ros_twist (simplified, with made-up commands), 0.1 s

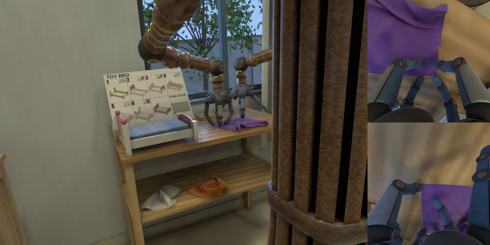R 739 -296 785, 0 1 -100, -88 48 1, 42, tips 0 -31 179, 144 0 160, 0 31 179, -146 0 158. L 676 -110 786, -1 0 -100, -92 40 1, 43, tips 0 31 179, 31 0 179, 0 -31 179, -31 0 179. Base. Camera -445 514 1144, 90 -34 -26, -37 -92 -8

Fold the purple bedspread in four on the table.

right_twist: {linear: {x: 0.003, y: 0.002, z: -0.013}, angular: {x: 0.00, y: 0.00, z: 0.00}}
right_gripper: {position: 0.042}
right_thumb: {thumb_x: 0.000, thumb_y: 0.000, thumb_z: 0.000}
right_index: {index_x: 0.000, index_y: 0.000, index_z: 0.000}
right_middle: {middle_x: 0.000, middle_y: 0.000, middle_z: 0.000}
right_ring: {ring_x: 0.000, ring_y: 0.000, ring_z: 0.000}
left_twist: {linear: {x: 0.000, y: 0.000, z: 0.000}, angular: {x: 0.00, y: 0.00, z: 0.00}}
left_gripper: {position: 0.043}
left_thumb: {thumb_x: 0.000, thumb_y: 0.000, thumb_z: 0.000}
left_index: {index_x: 0.000, index_y: 0.000, index_z: 0.000}
left_middle: {middle_x: 0.000, middle_y: 0.000, middle_z: 0.000}
left_ring: {ring_x: 0.000, ring_y: 0.000, ring_z: 0.000}
cmd_vel: {linear: {x: 0.000, y: 0.000}, angular: {z: 0.00}}
